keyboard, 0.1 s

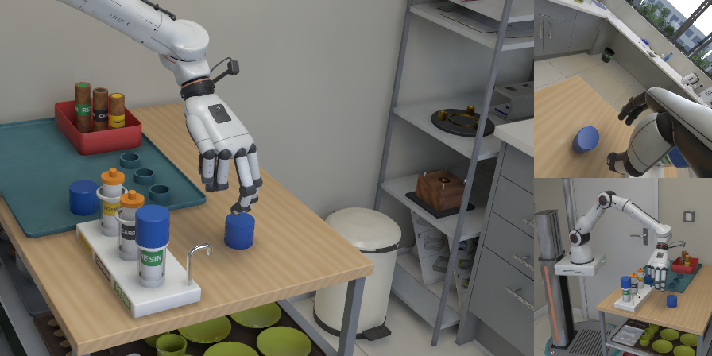R -13 781 1443, -1 100 -1, 64 0 -77, 74, tips 21 19 176, 34 114 178, 9 114 178, -14 57 94, -30 55 85. Base. Camera 915, 4 46 89, 100 -8 0

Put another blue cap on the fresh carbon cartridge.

> d7 f11 w10 q10 x1
